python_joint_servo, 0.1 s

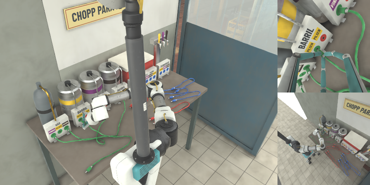R joints 90 44 -89 114 -138 76 76, 659 -112 859, 70 0 -72, -72 -1 -70, 11, tips 0 -16 198, 8 4 198, -10 4 198. Torso joints 269. Base. Camera -385 424 1973, 56 -56 -61, -70 -71 1
arm.servo_j([1.567, 0.774, -1.547, 1.997, -2.414, 1.320, 1.321])
arm.gripper.move(0.011)
arm.move_thumb(0.000, -0.016, 0.198)
arm.move_index(0.008, 0.004, 0.198)
arm.move_middle(-0.010, 0.004, 0.198)
torso.move(0.269)
base.move(0.000, 0.000, 0.000)

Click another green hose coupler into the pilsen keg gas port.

arm.servo_j([1.563, 0.769, -1.546, 1.974, -2.413, 1.307, 1.309])
arm.gripper.move(0.000)
arm.move_thumb(0.000, -0.015, 0.198)
arm.move_index(-0.005, 0.002, 0.193)
arm.move_middle(0.003, 0.001, 0.193)
